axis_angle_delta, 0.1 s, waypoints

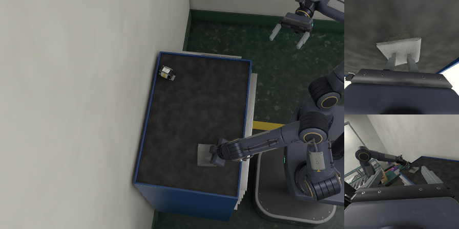R 271 -302 329, 44 89 -7, 84 -44 -32, 110. L 521 116 18, 49 -9 -87, 17 99 0, 30. Camera 471 589 1667, 14 -36 -92, -98 -16 -8

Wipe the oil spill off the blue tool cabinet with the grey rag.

right position: 0.0 0.0 0.0; rotation: -0.98 0.14 0.10 0.1
left position: -1.1 2.2 -0.5; rotation: -0.39 0.51 0.77 0.9; gripper: 3.0
